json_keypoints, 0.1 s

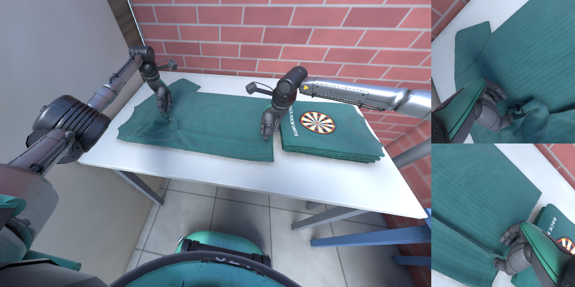R 532 -101 842, -46 0 -89, 89 0 -46, 36, tips 15 21 124, 21 72 125, 4 73 125, -13 73 122, -27 75 109. L 609 343 849, -55 -1 -83, -83 0 55, 36, tips 15 -21 124, 21 -72 125, 4 -72 125, -13 -73 122, -28 -75 109. Base. Head 10 45. Camera 140 14 1272, 59 12 -80, 17 -98 -2
{"right": {"points": [586.7, -101.7, 949.0, 506.5, -101.2, 855.5, 556.6, -101.3, 829.5], "thumb": [15.1, 21.1, 124.3], "index": [21.1, 72.4, 125.5], "middle": [4.0, 72.7, 125.1], "ring": [-12.7, 72.8, 121.5], "little": [-27.5, 75.0, 109.2]}, "left": {"points": [675.9, 344.7, 949.3, 586.0, 343.3, 865.0, 632.8, 343.4, 833.9], "thumb": [15.2, -21.1, 124.4], "index": [21.1, -72.1, 125.3], "middle": [4.0, -72.4, 125.1], "ring": [-12.7, -72.5, 122.1], "little": [-27.6, -74.8, 108.9]}, "base": [0.0, 0.0, 0.000], "head": [0.175, 0.784]}

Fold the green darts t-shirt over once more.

{"right": {"points": [592.1, -101.5, 957.9, 522.0, -100.9, 856.6, 574.1, -100.9, 836.0], "thumb": [15.0, 20.5, 124.1], "index": [21.1, 72.8, 125.5], "middle": [4.0, 72.5, 125.0], "ring": [-12.8, 72.9, 121.5], "little": [-27.1, 74.5, 108.8]}, "left": {"points": [677.5, 344.7, 963.2, 596.1, 343.5, 870.7, 645.4, 343.7, 844.3], "thumb": [15.0, -20.5, 124.3], "index": [21.1, -72.4, 125.1], "ring": [-12.6, -72.7, 122.1], "little": [-27.6, -74.1, 109.1]}, "base": [0.1, 0.1, 0.000]}
